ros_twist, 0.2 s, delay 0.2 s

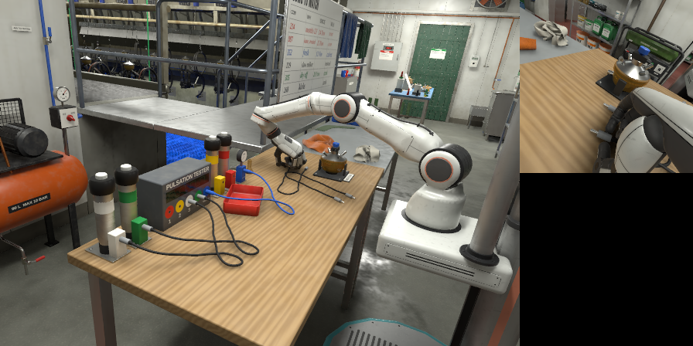R 664 -323 -3, 7 -24 -97, -96 -27 -1, 9, tips 25 45 154, 25 89 156, 9 61 105, -14 57 94, -30 56 85. Base. Camera 130 1108 531, 40 -85 -35, -89 -45 8

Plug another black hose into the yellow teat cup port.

twist: {linear: {x: 0.000, y: 0.000, z: 0.000}, angular: {x: 0.00, y: 0.00, z: 0.00}}
gripper: {position: 0.003}
thumb: {thumb_x: -0.005, thumb_y: 0.010, thumb_z: 0.000}
index: {index_x: 0.000, index_y: -0.010, index_z: 0.000}
middle: {middle_x: 0.000, middle_y: 0.000, middle_z: 0.000}
ring: {ring_x: 0.000, ring_y: 0.000, ring_z: 0.000}
little: {little_x: 0.000, little_y: 0.000, little_z: 0.000}
cmd_vel: {linear: {x: 0.000, y: 0.000}, angular: {z: 0.00}}
